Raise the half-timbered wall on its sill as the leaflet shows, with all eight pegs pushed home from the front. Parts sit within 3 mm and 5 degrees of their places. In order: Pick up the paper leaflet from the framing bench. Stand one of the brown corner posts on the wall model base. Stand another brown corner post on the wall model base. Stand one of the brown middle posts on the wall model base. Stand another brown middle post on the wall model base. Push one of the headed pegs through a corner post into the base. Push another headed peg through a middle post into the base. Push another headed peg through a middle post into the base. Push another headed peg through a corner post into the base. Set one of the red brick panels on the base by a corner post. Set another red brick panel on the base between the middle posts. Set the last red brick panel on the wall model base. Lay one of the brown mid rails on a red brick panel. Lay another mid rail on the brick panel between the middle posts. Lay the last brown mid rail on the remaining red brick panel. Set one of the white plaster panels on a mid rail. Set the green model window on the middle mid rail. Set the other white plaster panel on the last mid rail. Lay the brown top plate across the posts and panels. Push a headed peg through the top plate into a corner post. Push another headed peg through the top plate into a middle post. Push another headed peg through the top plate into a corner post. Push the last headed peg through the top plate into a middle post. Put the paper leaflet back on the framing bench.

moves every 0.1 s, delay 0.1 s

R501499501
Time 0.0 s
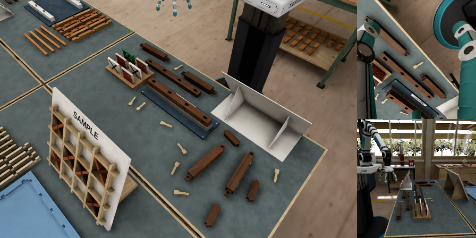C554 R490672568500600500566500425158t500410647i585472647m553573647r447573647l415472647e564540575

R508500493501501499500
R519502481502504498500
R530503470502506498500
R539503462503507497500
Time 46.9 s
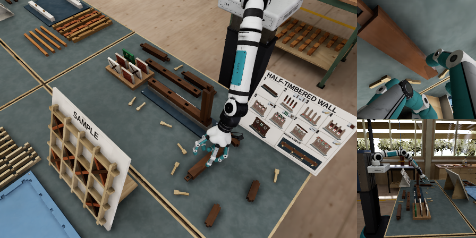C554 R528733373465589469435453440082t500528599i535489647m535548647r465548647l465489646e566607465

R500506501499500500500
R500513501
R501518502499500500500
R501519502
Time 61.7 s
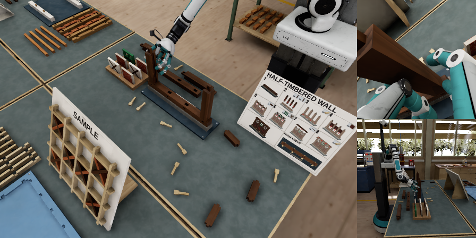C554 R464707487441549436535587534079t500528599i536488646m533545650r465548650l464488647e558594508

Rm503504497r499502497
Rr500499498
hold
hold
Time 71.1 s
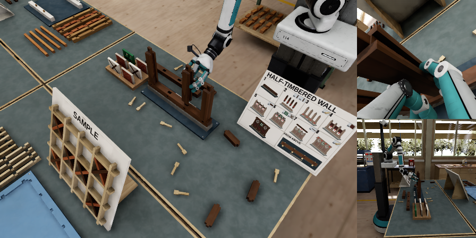C554 R508698445440548436533588535054t500528600i520494649m524530655r476529656l480494650e567568484

R501503501
R501504501
R501504500
R501504500
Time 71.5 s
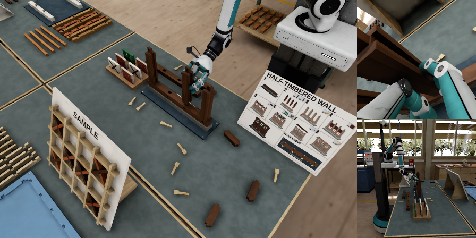C554 R508700445441549436534587535054t500528599i520494649m524530655r476529656l480494650e566570484

R501504500
R501504501
R501504501
R502504500
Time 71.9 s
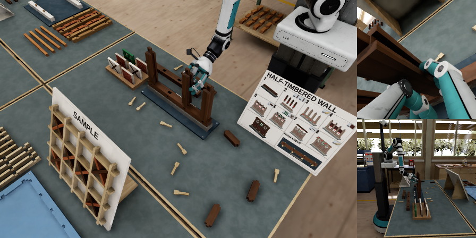C554 R508703445441549436534587535054t500528599i520494649m524530655r476529656l480494650e564572484

R502505500
R501505501
R501504501
R501504500
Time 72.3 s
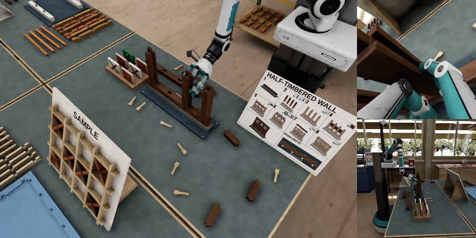C554 R508705445441549436534587535054t500528600i520494649m524530655r476530656l480494650e563574485

R501504500
hold
hold
R501499500
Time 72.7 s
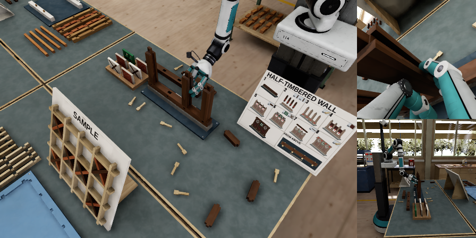C554 R508706445441548436534587535053t500528599i520493649m524529655r476529656l480493650e562576485

hold
hold
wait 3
R502499500i507498500m507510500r494509500l493498500
Rm503507499r497507499
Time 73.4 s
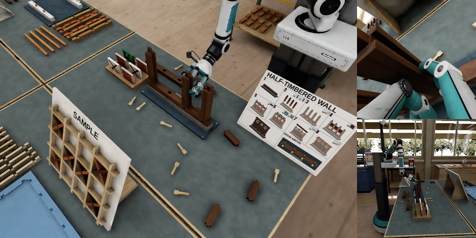C554 R508706445441549436534587535053t500528599i520493649m524530655r476529656l480494650e562575485

Ri507498500m502508499r498508499l493497500
Ri507498499m503507498r497507498l493497499
Ri507498499m504506498r496506498l493497499
Ri507498499m505506498r495506498l493498499
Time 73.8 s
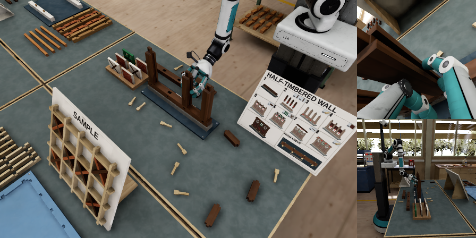C554 R508706445441549436534587535066t500528600i527491648m528539653r473538654l472491649e562575484

Ri507498499m504506498r495506498l493498498
Ri506498499m504506497r496506497l494498498
Rm504506497r496506497
Rm504506497r496506497
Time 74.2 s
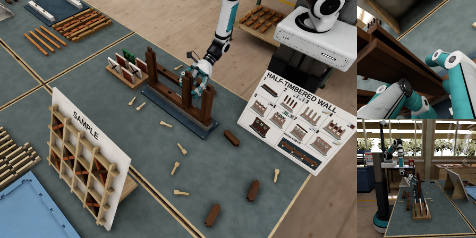C554 R508706445441549436534587535077t500528599i535489647m533545651r468545651l465488647e562575484

Rm503504497r496506497
Rr498503497
R502498502r499501498
R511491511m500500499
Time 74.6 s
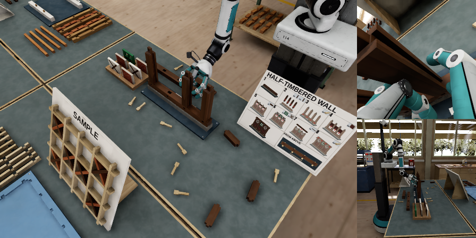C554 R508706445441549436534587535085t500528600i536488647m536550647r464550648l463488646e562575484

R520484521501499501500
R522483527506493501500
R519488527513486501500
R513500525519480502500
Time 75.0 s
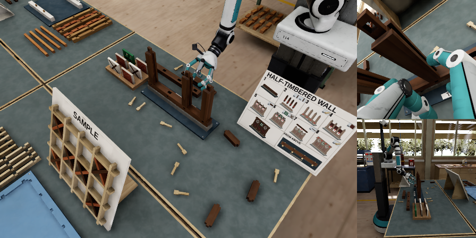C554 R516701454445552435531585543085t500528599i537488647m536549647r464550647l463488647e567569491

R508511524524476502500
R505517526527475502500
R504519528527475502500
R505520528527475502500
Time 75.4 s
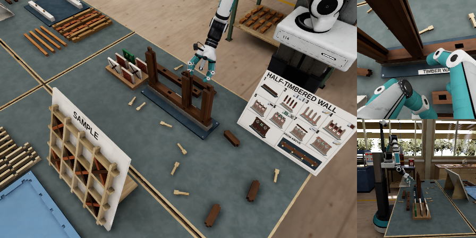C554 R520707466465574442507564577085t500528599i537488647m536549647r464550647l463488646e572564495

R506520528527475502500
R506520528527475503500
R506520527528476504500
R506520526529478504500
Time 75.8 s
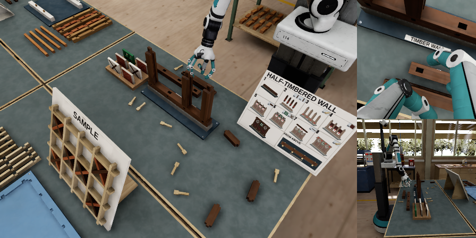C554 R523716479479591465472529592085t500528600i537488647m536549647r464550647l463488647e572564494

R506519524528480504500
R505516519523484503500
R505512514518488502500
R505510511516489501500
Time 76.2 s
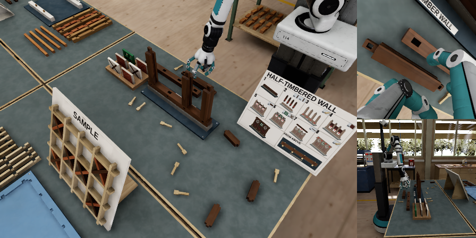C554 R524724489480598495447493584085t500528599i537488647m536549647r464550647l463488647e569566490

R505511510517489501500
R504514508518488501500
R503516506517488500500
R502513503510493500500
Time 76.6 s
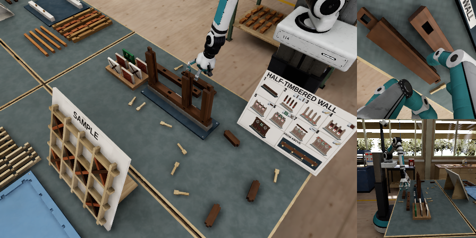C554 R526730494478596516433473569085t500528600i537488647m536549647r464550647l463488647e566570484

R502509501
R502504501
hold
hold
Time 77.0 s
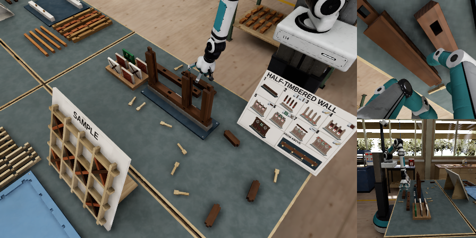C554 R526733495478595520430470565085t500528599i537488647m536549647r464550647l463488646e563574482

hold
Ri491503499m499499500r501498500l502501500
hold
hold
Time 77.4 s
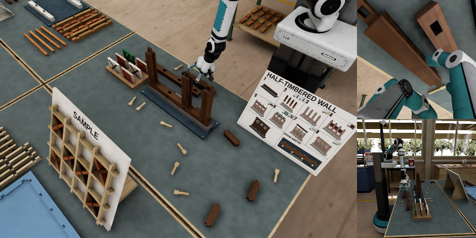C554 R526733495478595520430470565084t500528600i533489647m536549647r464549647l464488646e563574482

Ri496501500
hold
Rm500499500
hold
hold
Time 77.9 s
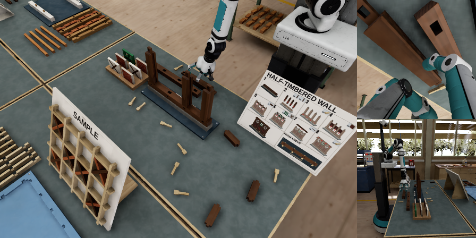C554 R526733495478595520430470565083t500528600i527491647m535549647r465548647l465489646e563574482

hold
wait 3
R500500501
hold
R501499500
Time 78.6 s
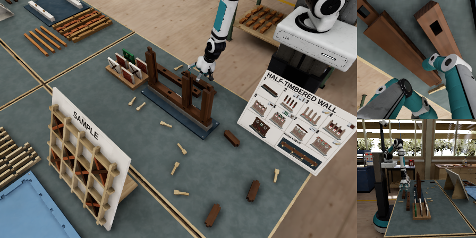C554 R526733495478595520430470565083t500528600i527491647m535548647r465548647l465489646e563574482

hold
hold
R501506500501500500500
R502513500
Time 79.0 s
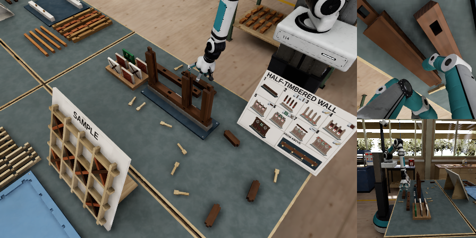C554 R526733495478595521430470565083t500528599i527491647m535548647r465548647l465489646e563574482

R502518500
R502519500501499501500
R501517499
R501513499
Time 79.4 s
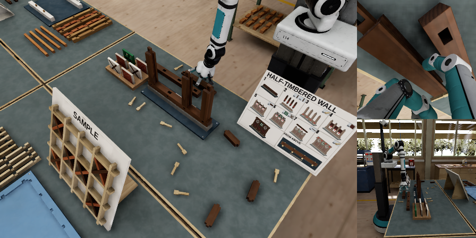C554 R526742495477595522430468564082t500528600i527491647m535548647r465548647l465489646e559581481

R501508500
R501505501
hold
Ri501500500
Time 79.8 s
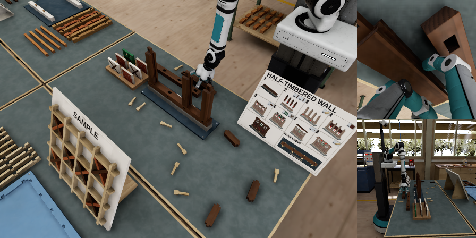C554 R526745495477595522430468564082t500528599i526491646m535548647r465548647l465489646e557585481

Ri502500501
R501500500
Rm494492500r507492500l508503501
Ri501500500m494493502r506492502l507502501
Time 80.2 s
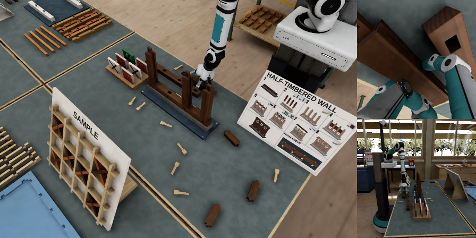C554 R526746495477595522430468564082t500528600i527491647m535548647r465548647l465489647e557586481

Ri494502500m496495503r504495503l507502501
Ri493502501m496494503r504494503l507502501
R501499500m496494503r504494503l507502501
Rm496494502r504494502l508503500
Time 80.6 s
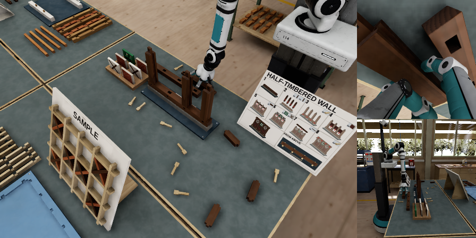C554 R526746495477595522430468564069t500528599i523493648m529540650r471540650l474491648e557586481

Rm496494502r504494502l510503498
Ri497501500m496494502r504494502l511504497
Ri496501500m495494501r505494501l511504496
Rm495494502r505493501l512504496
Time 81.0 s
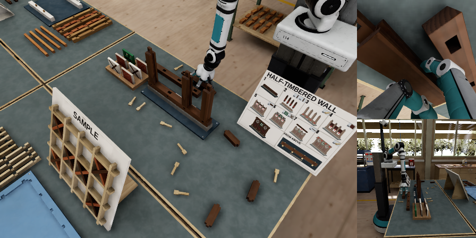C554 R526746495477595522430468564059t500528599i522493649m526534653r475533653l481494648e557586481

Rm494495501r506492500l512504495
Ri494501498m493496501r506493500
Rm489494500r509492499
R501497500m489494499
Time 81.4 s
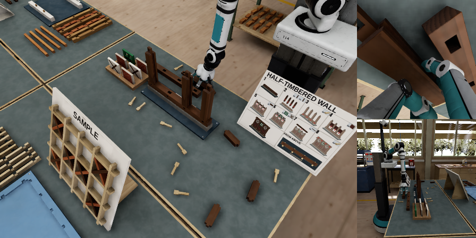C554 R526746495477595522430468564054t500528600i523494650m526532655r478528654l483494649e557586481

R501483500
R500468500498502500500
R493463496488509500500
R486467491477516499500
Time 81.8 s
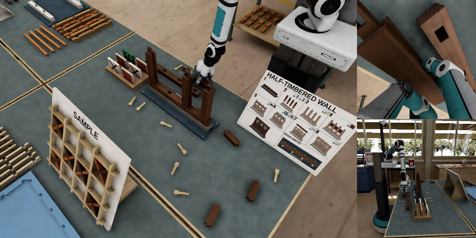C554 R526737494477596519432471567052t500528599i523494650m525532656r478525655l483494649e560579481

R480470488472518499500
R476471485471518499500
R474470483471519498500
R475469483471520498500
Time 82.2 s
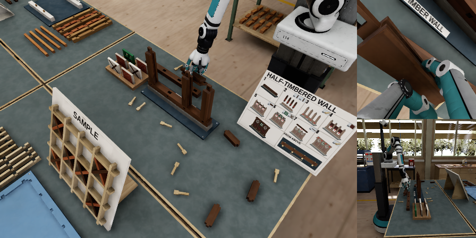C554 R516724487479597485453503588052t500528600i523494650m525532656r478525655l483494649e567569490

R476469483471521498500
R476470482471521499500
R475470481471522500500
R475470482472522500500
